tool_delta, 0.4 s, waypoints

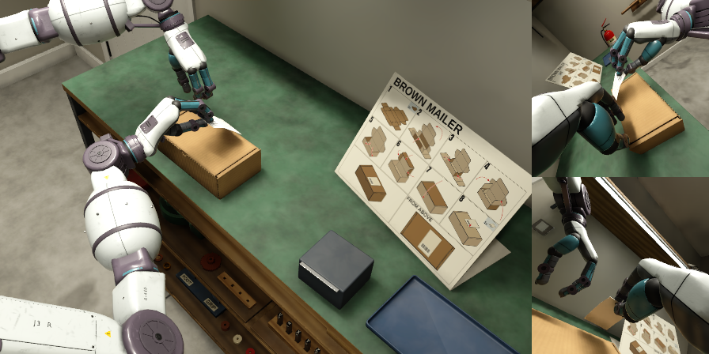R -159 843 977, 74 47 48, 39 -88 26, 0, tips 21 49 153, 29 65 155, 6 67 154. L -199 877 1128, 3 100 1, -69 1 72, 31, tips 21 -32 153, 30 -83 154, 6 -84 154. Base. Camera 1866, -1 73 68, 100 1 0

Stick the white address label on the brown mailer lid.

R521502501500500500500t501507498i500494497m500498499 L500500499500500500501t500500500i500500500m500499500 B500500500
